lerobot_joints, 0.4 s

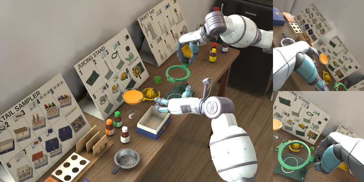R joints 49 47 -30 119 32 -101 56, 658 -299 215, 0 -1 -100, 94 -35 0, 27, tips 21 34 153, 34 80 154, 9 82 155. L joints 35 35 -35 129 18 -66 124, 643 24 240, 41 -84 -35, -80 -52 31, 119, tips 21 13 152, 30 -130 154, 6 -130 154. Torso joints 554. Base. Camera 423 1129 1163, 26 -74 -63, -95 -33 0
{"right_j1.pos": 48.9, "right_j2.pos": 47.1, "right_j3.pos": -30.5, "right_j4.pos": 118.7, "right_j5.pos": 32.0, "right_j6.pos": -100.7, "right_j7.pos": 56.2, "right_grip.pos": 23, "right_thumb_x.pos": 20.8, "right_thumb_y.pos": 33.9, "right_thumb_z.pos": 153.2, "right_index_x.pos": 34.1, "right_index_y.pos": 80.2, "right_index_z.pos": 154.4, "right_middle_x.pos": 9.0, "right_middle_y.pos": 82.0, "right_middle_z.pos": 154.6, "left_j1.pos": 35.1, "left_j2.pos": 34.8, "left_j3.pos": -35.1, "left_j4.pos": 129.0, "left_j5.pos": 18.2, "left_j6.pos": -66.3, "left_j7.pos": 123.6, "left_grip.pos": 100, "left_thumb_x.pos": 21.4, "left_thumb_y.pos": 13.5, "left_thumb_z.pos": 151.9, "left_index_x.pos": 29.9, "left_index_y.pos": -129.6, "left_index_z.pos": 153.6, "left_middle_x.pos": 5.8, "left_middle_y.pos": -130.1, "left_middle_z.pos": 154.5, "t1.pos": 553.9, "forward.pos": 0.0, "left.pos": 0.0, "turn_left.pos": 0.0}

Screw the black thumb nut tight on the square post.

{"right_j1.pos": 47.3, "right_j2.pos": 53.8, "right_j3.pos": -27.4, "right_j4.pos": 113.6, "right_j5.pos": 57.4, "right_j6.pos": -79.5, "right_j7.pos": 17.1, "right_grip.pos": 33, "right_thumb_x.pos": 20.5, "right_thumb_y.pos": 26.6, "right_thumb_z.pos": 153.2, "right_index_x.pos": 34.0, "right_index_y.pos": 86.5, "right_index_z.pos": 154.4, "right_middle_x.pos": 8.9, "right_middle_y.pos": 88.4, "right_middle_z.pos": 154.6, "left_j1.pos": 35.1, "left_j2.pos": 34.8, "left_j3.pos": -35.0, "left_j4.pos": 128.9, "left_j5.pos": 18.3, "left_j6.pos": -66.2, "left_j7.pos": 123.5, "left_grip.pos": 100, "left_thumb_x.pos": 21.3, "left_thumb_y.pos": 13.5, "left_thumb_z.pos": 151.9, "left_index_x.pos": 29.9, "left_index_y.pos": -129.5, "left_index_z.pos": 153.6, "left_middle_x.pos": 5.8, "left_middle_y.pos": -130.0, "left_middle_z.pos": 154.5, "t1.pos": 553.9, "forward.pos": -0.1, "left.pos": -0.1, "turn_left.pos": 0.0}
